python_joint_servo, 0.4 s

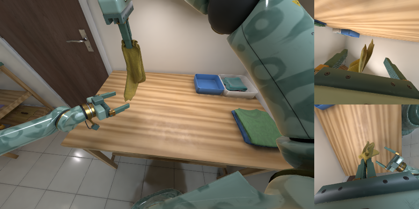R joints 127 3 -89 53 -133 139 111, 578 -48 377, 10 -11 -99, -91 40 -14, 5. L joints 82 48 -95 107 -121 1 -167, 561 46 146, 46 -85 -25, 88 48 0, 108. Torso joints 256. Base. Head -17 49. Camera 176 -23 508, 63 -19 -75, -29 -96 0
right.servo_j([2.213, 0.045, -1.553, 0.918, -2.313, 2.427, 1.940])
right.gripper.move(0.005)
left.servo_j([1.435, 0.833, -1.651, 1.860, -2.108, 0.017, -2.922])
left.gripper.move(0.108)
torso.move(0.256)
base.move(0.000, 0.000, 0.000)
head.move(-0.299, 0.851)

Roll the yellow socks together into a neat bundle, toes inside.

right.servo_j([2.219, -0.019, -1.529, 0.924, -2.307, 2.440, 2.010])
right.gripper.move(0.000)
head.move(-0.302, 0.851)
